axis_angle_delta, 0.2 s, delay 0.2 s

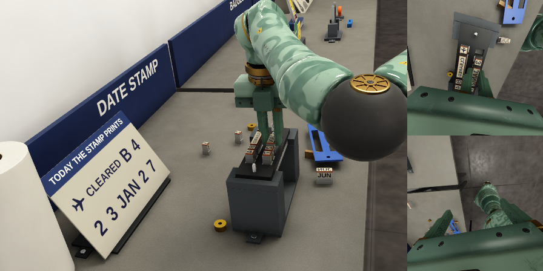R 388 -181 363, 0 -1 -100, -71 -71 1, 110. L 273 460 151, 0 -1 -100, -81 -59 1, 13. Base. Camera -256 892 535, 78 -42 -47, -54 -83 -14

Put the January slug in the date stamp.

right position: 0.0 0.0 0.0
left position: 0.0 0.0 -0.5; gripper: 0.7
base: 0.0 0.0 0.0
